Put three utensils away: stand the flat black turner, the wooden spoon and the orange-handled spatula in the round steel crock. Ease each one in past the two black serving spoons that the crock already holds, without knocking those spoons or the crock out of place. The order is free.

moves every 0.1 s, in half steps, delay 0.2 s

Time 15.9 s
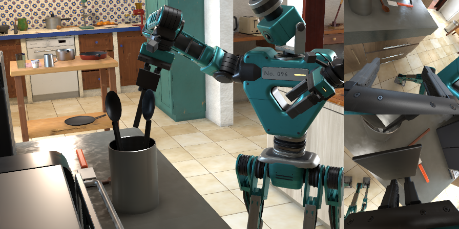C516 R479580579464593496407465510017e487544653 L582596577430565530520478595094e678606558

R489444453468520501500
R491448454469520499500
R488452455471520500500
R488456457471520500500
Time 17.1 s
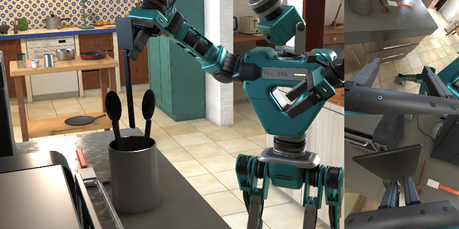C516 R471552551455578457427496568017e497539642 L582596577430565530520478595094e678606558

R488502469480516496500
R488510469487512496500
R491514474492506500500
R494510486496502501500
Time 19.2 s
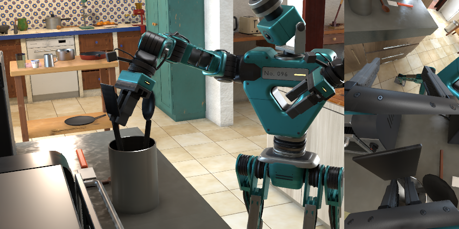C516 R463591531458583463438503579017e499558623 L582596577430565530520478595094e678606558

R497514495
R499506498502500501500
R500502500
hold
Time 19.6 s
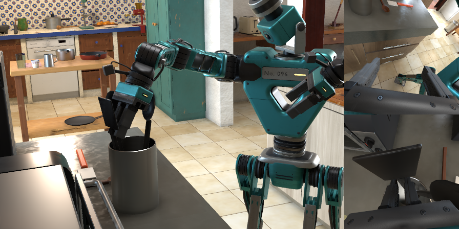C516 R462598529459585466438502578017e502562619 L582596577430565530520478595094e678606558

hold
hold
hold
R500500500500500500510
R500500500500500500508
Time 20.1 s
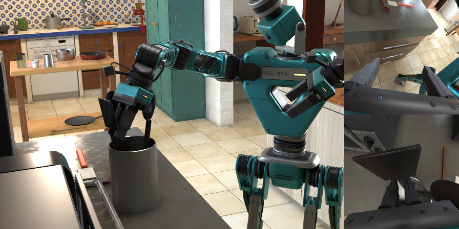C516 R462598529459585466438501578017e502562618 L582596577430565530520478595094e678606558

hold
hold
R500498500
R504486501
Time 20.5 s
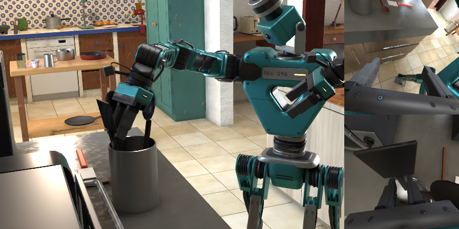C516 R462598529459585466438501578025e502562618 L582596577430565530520478595094e678606558

R507472504
R510452509
R513436514
R517418520
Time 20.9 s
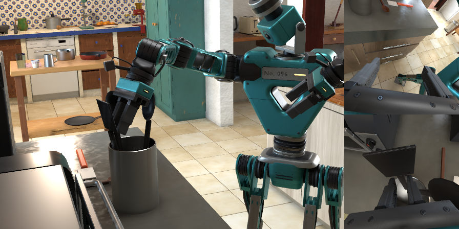C516 R463594530459585466438501578025e503561619 L582596577430565530520478595094e678606558

R521406527503498505540
R518406547509490513540
R508418565514484517540e481440559
R491444581517478513540
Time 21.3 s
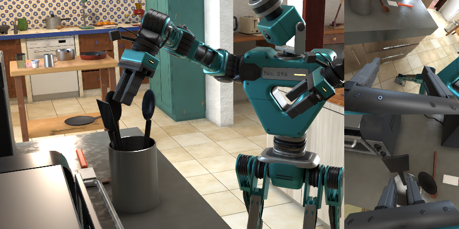C516 R467575535457584467436498577025e505552621 L582596577430565530520478595094e678606558

R481474586521472508540
R469506583522470502500
R461530576521470498500
R454548570522468496500
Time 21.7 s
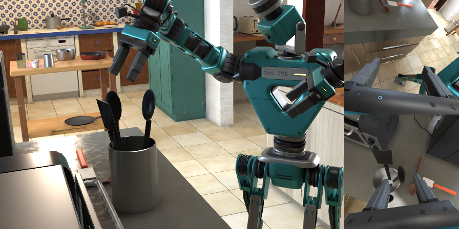C516 R465565553455584470424482563059e497542637 L582596577430565530520478595094e678606558

R452560565523468494500
R451570559521470492500
R451576554522472490500
R450578550522472490500
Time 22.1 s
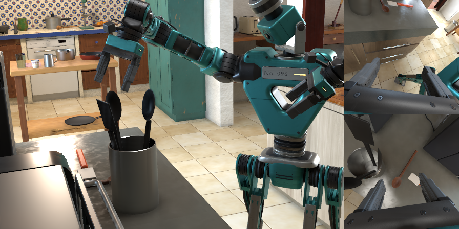C516 R455576568465590474411476539076e486547650 L582596577430565530520478595094e678606558

R452580544522472490500
R455580541522470488500
R458578538522470488500
R459574534522472488500
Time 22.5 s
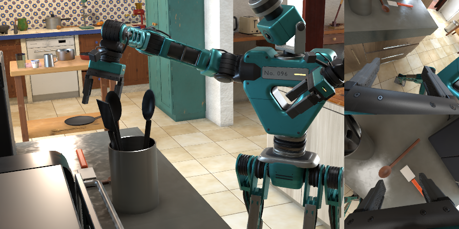C516 R444594579477596484403479514076e480556656 L582596577430565530520478595094e678606558

R461572532522472488500
R466570530520472487500
R469568528520472489500
R470564525517476491500
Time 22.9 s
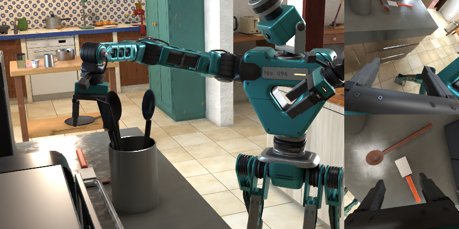C516 R435610586489599497401489490076e478564652 L582596577430565530520478595094e678606558

R473560521515480492500
R480550517510486495500
R488536513507494498500
R494518507
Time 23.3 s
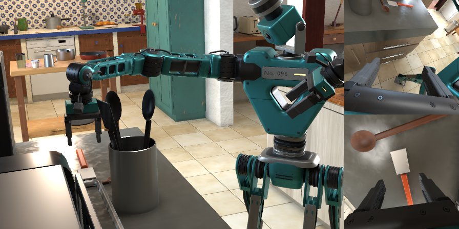C516 R429624592497600508404499472076e480572643 L582596577430565530520478595094e678606558

R498506501
hold
R500500500500498500500
hold
hold
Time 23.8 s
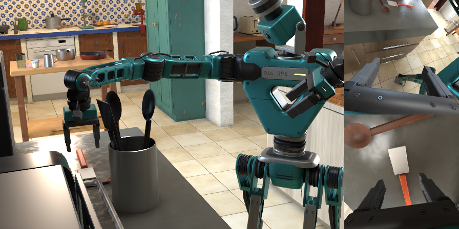C516 R428628593497599510404500471076e480575641 L582596577430565530520478595094e678606558

R499512502
R499528502
R499542502
R499548502
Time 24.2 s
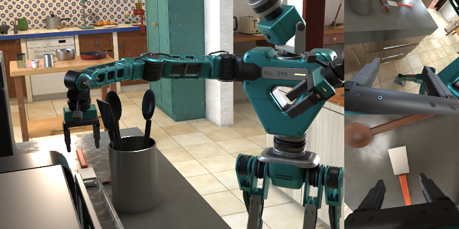C516 R428629593497599510405500470076e480575641 L582596577430565530520478595094e678606558

R499550502
R499548502
R500540500
R500532500
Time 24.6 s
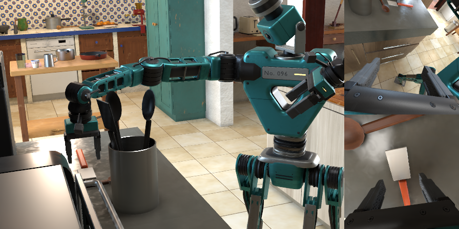C516 R428639594497599510405500470076e479580642 L582596577430565530520478595094e678606558

R500522500
R499516502
R500510500
R500506500
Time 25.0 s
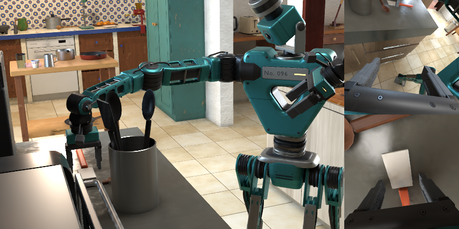C516 R428647594497599510405500470076e479583642 L582596577430565530520478595094e678606558

hold
hold
R500502500500500500460
R500502500500500500460
R500502500500500500460
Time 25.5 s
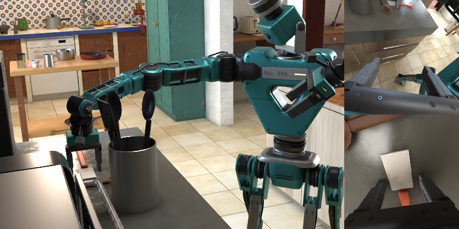C516 R428648594497599510405500470076e479584642 L582596577430565530520478595094e678606558

R500502500500500500460
R500502500500500500460
R500502500500500500460
R500502500500500500490
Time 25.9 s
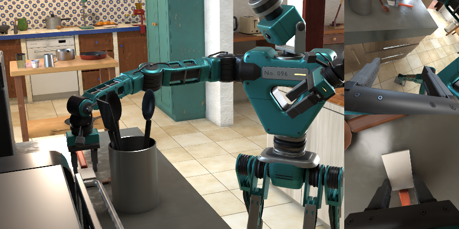C516 R428648594497600509405500470050e479584642 L582596577430565530520478595094e678606558

R500502500500500500490
R500494500500500500490
R500480500
R502458501499502502500
R506438500497504503500
R509422496493508508500e489448538
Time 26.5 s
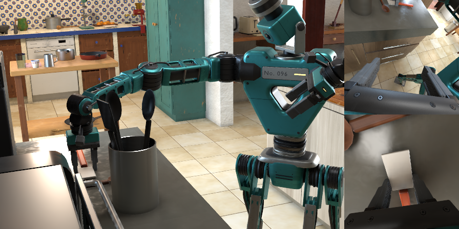C516 R428646594497600509405500470049e479583643 L582596577430565530520478595094e678606558

R512408489487512515500e491440554
R515406486482516520500e491446560
R515416486479520521500
R515422484479520523500
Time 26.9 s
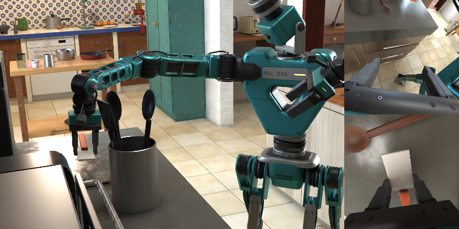C516 R430629592490599504403491476049e476572651 L582596577430565530520478595094e678606558

R518424482479520523500
R519422478479520523500
R520422475479520523500
R523422471479520523500
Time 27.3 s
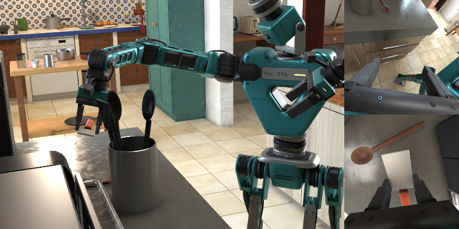C516 R433611589473596490404472494049e475564663 L582596577430565530520478595094e677606558

R525422470477520520500
R527422466477520520500e514466494
R530424463477520522500
R531424457477520522500
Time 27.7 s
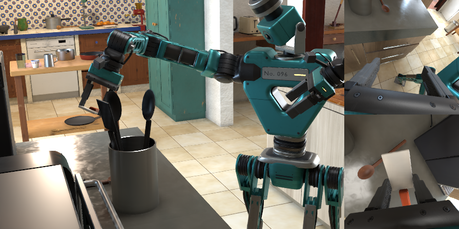C516 R438594583455587480411457515049e477559665 L582596577430565530520478595094e677606558

R532426453475520520500
R535430452475518520500
R536434450475518520500
R537438444475520520500
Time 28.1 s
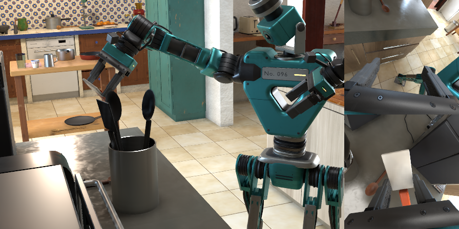C516 R445577574438574474423448537049e481551660 L582596577430565530520478595094e677606558

R538442440473520519500
R541446437473518519500
R541450437473516519500
R540458435473516519500e553482434
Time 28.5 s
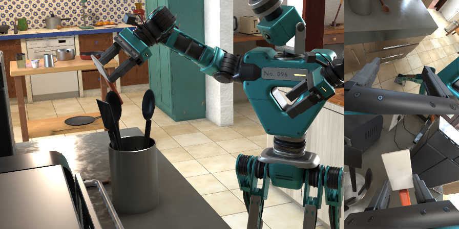C516 R454563561424558471438447558049e488545649 L582596577430565530520478595094e677606558

R539466432472518519500
R539472430472516519500
R539480432472516519500
R536488435470516518500
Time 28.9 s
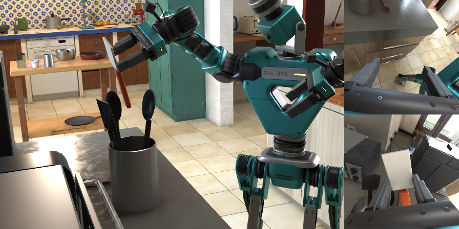C516 R463553547413540472455453576049e500541634 L582596577430565530520478595094e678606558

R533496437470514516500
R529504444473512515500
R527512452475510514500
R521520464480508511500
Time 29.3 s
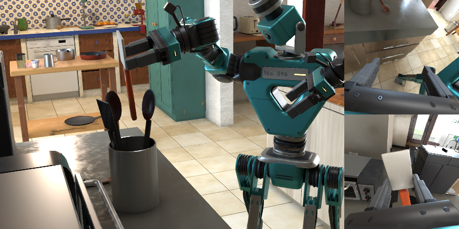C516 R471550532405522477470467590049e515547618 L582596577430565530520478595094e678606558

R513526477488504507500
R506522487
hold
R500500500500500500500
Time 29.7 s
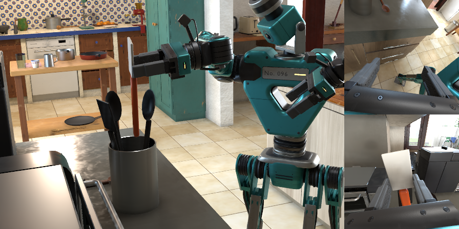C516 R475554524403511480478479595049e526557608 L582596577430565530520478595094e678606558

hold
hold
R500516500
R499532502498500499500
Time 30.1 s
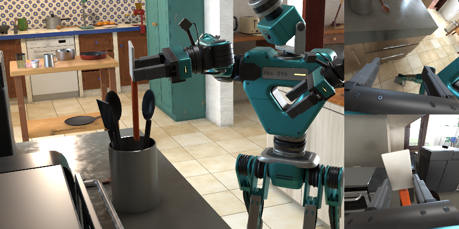C516 R475556523403511480478479595049e526558607 L582596577430565530520478595094e678606558

R499552504
R499564504498498499500
R498570501
R497570503498498499500
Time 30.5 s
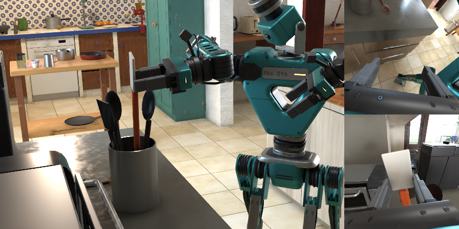C516 R476564523403511479478480595049e523558608 L582596577430565530520478595094e678606558

R497570503498498499500
R497570503498498499500
R497570503498498499500
R499570504498498499500
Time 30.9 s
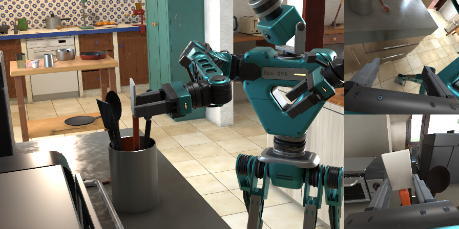C516 R475580524403510477476482595049e518563609 L582596577430565530520478595094e678606558

R499558502498498499500
R498548501498498499500
R498536501
R499524502
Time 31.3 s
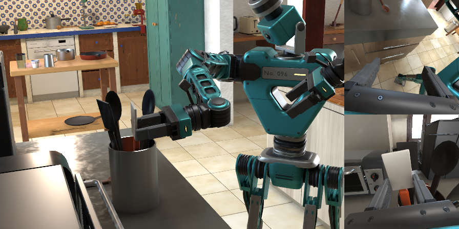C516 R474594525404510476474484595049e515569608 L582596577430565530520478595094e678606558

R500516500
R500508500
R500504500498498499500
hold
